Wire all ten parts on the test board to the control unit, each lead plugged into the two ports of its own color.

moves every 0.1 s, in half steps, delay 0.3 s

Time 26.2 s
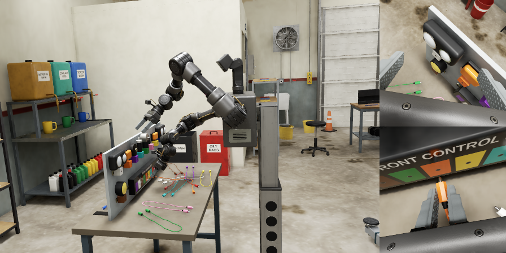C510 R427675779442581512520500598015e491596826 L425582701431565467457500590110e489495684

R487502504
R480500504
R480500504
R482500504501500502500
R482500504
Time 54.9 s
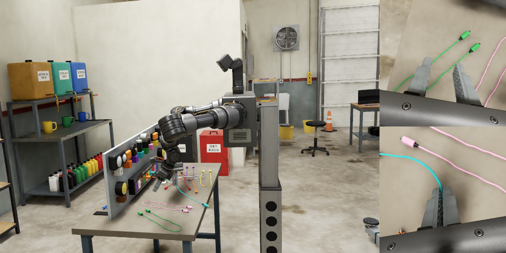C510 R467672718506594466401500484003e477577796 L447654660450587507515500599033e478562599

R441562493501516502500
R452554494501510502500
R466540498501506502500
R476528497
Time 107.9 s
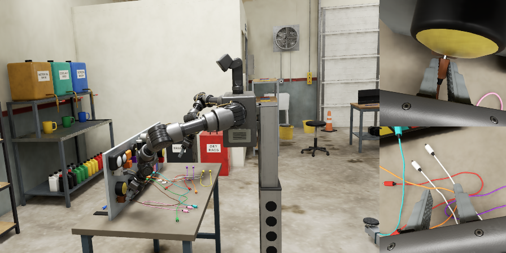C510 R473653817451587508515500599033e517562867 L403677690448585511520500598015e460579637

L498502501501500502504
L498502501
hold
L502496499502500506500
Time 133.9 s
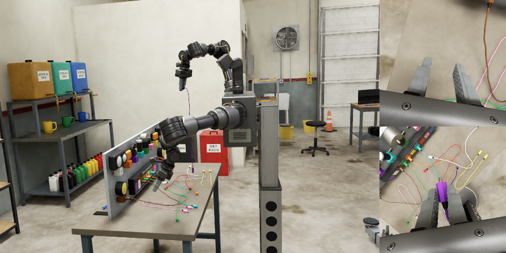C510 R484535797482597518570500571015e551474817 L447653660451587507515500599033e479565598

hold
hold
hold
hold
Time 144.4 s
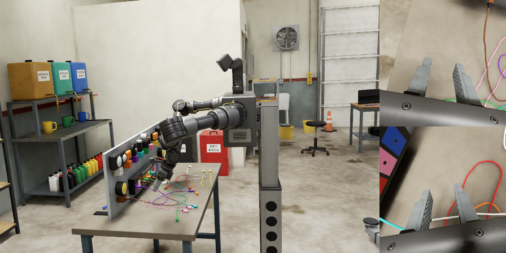C510 R459671821479580556594500535033e480569816 L447653660451587507515500599033e479565598

R563510633502548499500
R562514631502542499500
R559516628500538500500
R551522616500530500500
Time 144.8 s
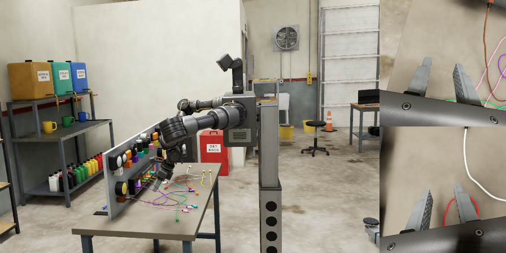C510 R469673844497580560600500505033e488569835 L446653660451587507515500599033e479565598

R543528597500524500500e553530555
R530534570500516500500e544538539
R519532548500510500500e533538525
R507520523
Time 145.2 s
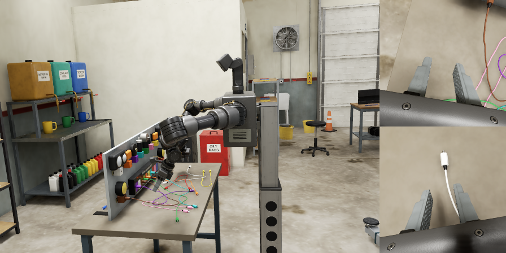C510 R482677872514580558597500476033e499572850 L447653660451587507515500599033e479565598

R502508508
hold
hold
R501502502500500500494
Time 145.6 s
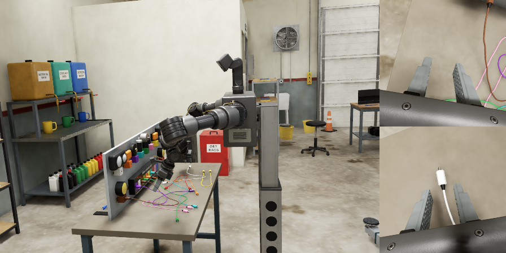C510 R486683880518580557595500470033e506579856 L447653660451587507515500599033e479565598

R504520513e509520503
R507538527e516538505
R510548537e523544507
R509546535e520544504
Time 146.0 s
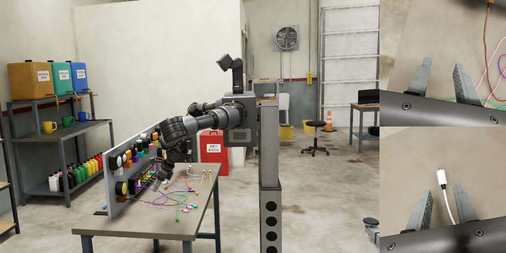C510 R486683880518580557595500470032e506579856 L447653660451587507515500599033e479565598

R509538529e518536503
R506526519e513524502
R501512510e509512501
R501504504500498500481
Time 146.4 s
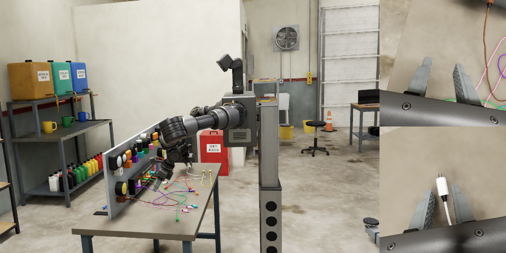C510 R487692887518580557595500470027e510587856 L447653660451587507515500599033e479565598

R500500500
hold
hold
R500494500
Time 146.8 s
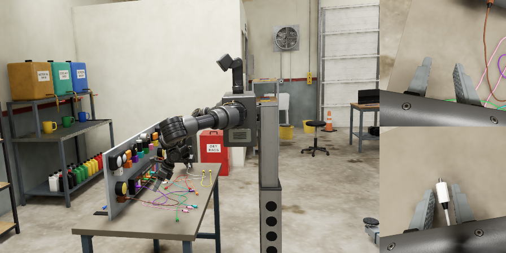C510 R488695889518580557596500471021e511590857 L447653660451587507515500599033e479565598

R499466498498498501500
R499432496496492499500
R498396486486476496500
R498374473477460493500
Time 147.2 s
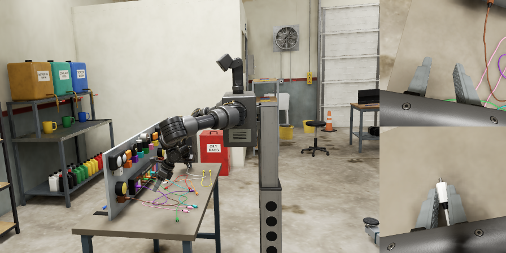C510 R488694889518580557596500471014e511590857 L447653660451587507515500599033e479565598

R496362461470446493500
R496362453468434493500e593398563
R495364449470426497500
R491364444470418499500
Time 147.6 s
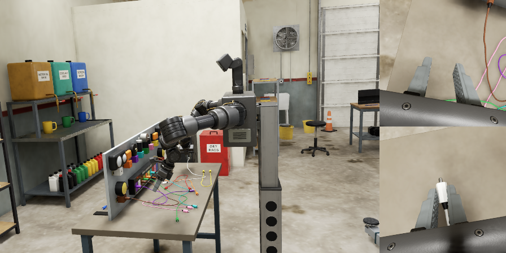C510 R487673885509586551599495490014e519575867 L446654660451587507515500599033e479565598

R491364444474412504500
R490366442478408511500
R490364442485406517500
R488362441490406522500
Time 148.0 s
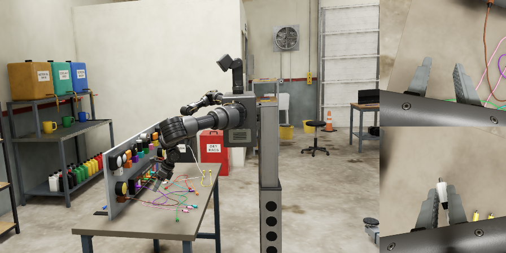C510 R486649876491593535594496535014e540558878 L447653660451587507515500599033e479565598

R485362440496408526500
R485360438499410532500
R484360436505416536500
R484356436508422539500
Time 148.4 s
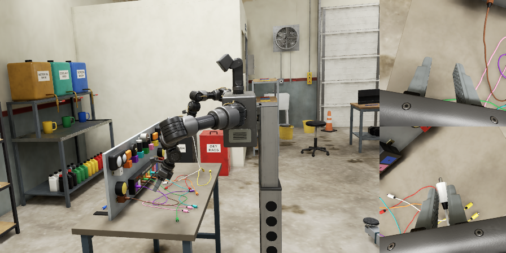C510 R484619864464593508548511587014e561555882 L447653660451587507515500599033e479565598

R486358437510432539500
R486356437511442536500
R486358437510456531500e490458495
R487360439507470523500e472438490
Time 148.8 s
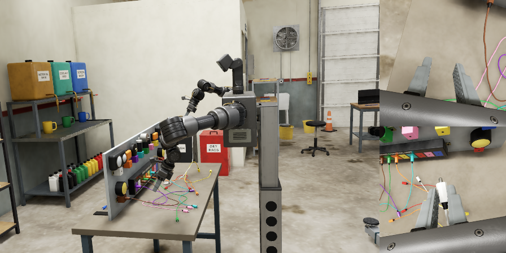C510 R481595853446583489499512599014e572555882 L447653660451587507515500599033e479565598

R488362443504484511500
R490366442501494504500e455404478
R490364442e464386467
R493362444e472380458
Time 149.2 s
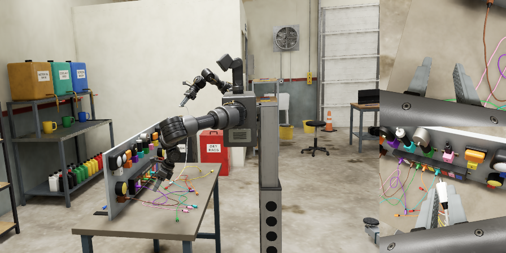C510 R479564840434571475464500593014e571548882 L447653660451587507515500599033e479565598

R493366444e477382448
R494374447e486390443
R496416466e496426459
hold
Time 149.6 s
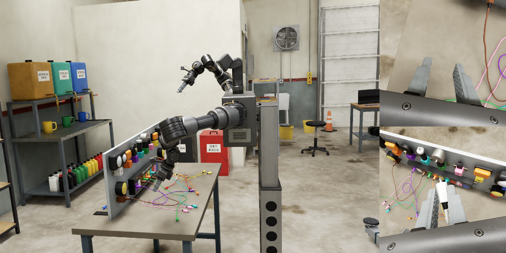C510 R477537829434571474463500593014e563527876 L446653660451587507515500599033e479565598

hold
R500504506
hold
hold
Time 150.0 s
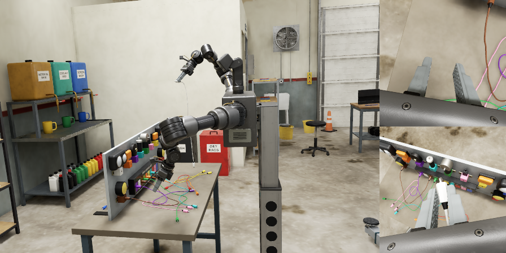C510 R476522822434571474463500593014e561512868 L447653659451587508515500599033e479565598

hold
R500498494
hold
hold
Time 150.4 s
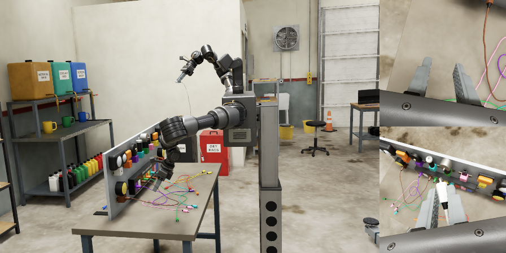C510 R476523823434571474463500593014e561512868 L447653660451587507515500599033e479565598

hold
hold
hold
hold
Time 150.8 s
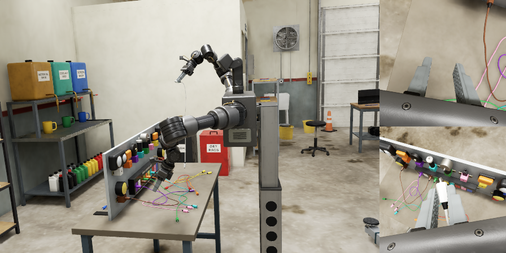C510 R476523823434571474463500593014e561512868 L447653660451587507515500599033e479565598

hold
hold
hold
hold
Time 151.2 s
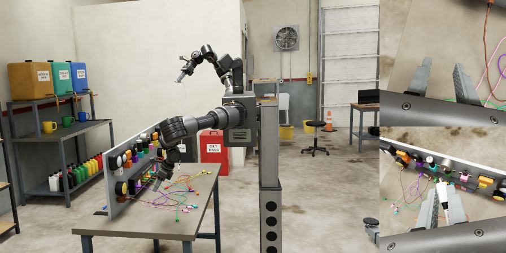C510 R476523822434571474463500593014e561512868 L447653660451587507515500599033e479565598

hold
hold
hold
hold
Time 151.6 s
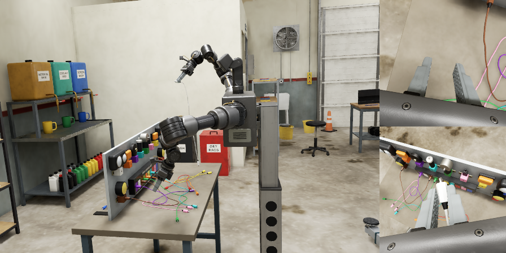C510 R476523822434571474463500593014e561512868 L447653660451587507515500599033e479565598

hold
R500500500
hold
hold
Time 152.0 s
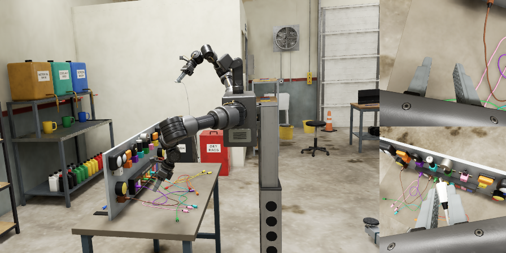C510 R476523822434571474463500593014e561512868 L447653660451587507515500599033e479565598

hold
hold
hold
hold
